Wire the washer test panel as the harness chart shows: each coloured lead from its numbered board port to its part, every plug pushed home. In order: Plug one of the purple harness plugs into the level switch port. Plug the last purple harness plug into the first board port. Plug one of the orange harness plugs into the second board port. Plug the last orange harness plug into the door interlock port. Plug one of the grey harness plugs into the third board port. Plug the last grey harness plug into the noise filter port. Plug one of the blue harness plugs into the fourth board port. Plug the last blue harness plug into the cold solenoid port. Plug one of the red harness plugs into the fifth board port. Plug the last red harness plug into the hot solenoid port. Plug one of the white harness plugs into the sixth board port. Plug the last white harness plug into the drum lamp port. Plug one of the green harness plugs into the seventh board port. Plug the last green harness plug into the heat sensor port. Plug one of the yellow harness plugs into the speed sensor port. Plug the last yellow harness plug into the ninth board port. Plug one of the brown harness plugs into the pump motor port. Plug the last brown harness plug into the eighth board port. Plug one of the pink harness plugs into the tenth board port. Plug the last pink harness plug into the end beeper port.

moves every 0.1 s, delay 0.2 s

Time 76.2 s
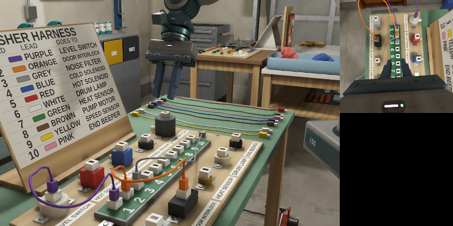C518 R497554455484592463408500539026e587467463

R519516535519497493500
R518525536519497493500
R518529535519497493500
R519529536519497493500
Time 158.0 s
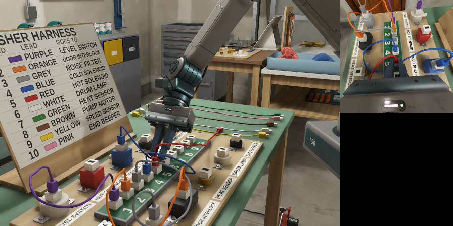C518 R491591445470573439410500544013e565481480

R499502500500500500500
hold
hold
R501500500
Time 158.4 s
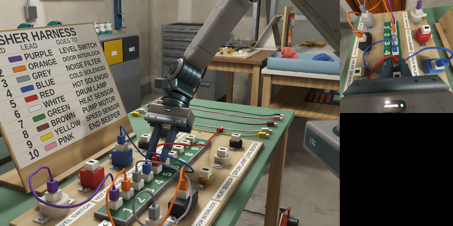C518 R490591445470573439410500544025e565481480

R501498501
R502494503
R503489506
R505484509
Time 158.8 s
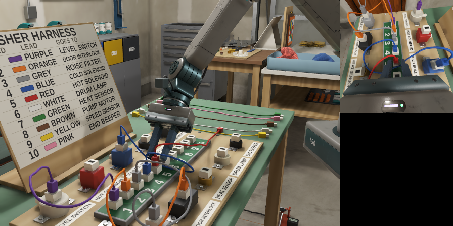C518 R491590445470573439410500544025e566480481

R506477513
R508472516501500500500
R510467519503500499500
R512465521506500497503
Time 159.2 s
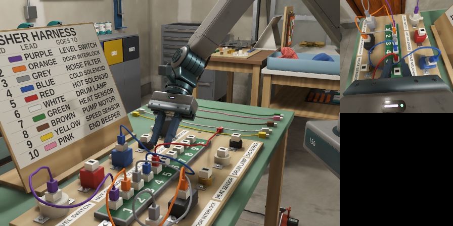C518 R493581450469573439410499544025e572475482

R514463523508499495500
R515464524511499494500
R516468527514499494500
R517474528516499493500
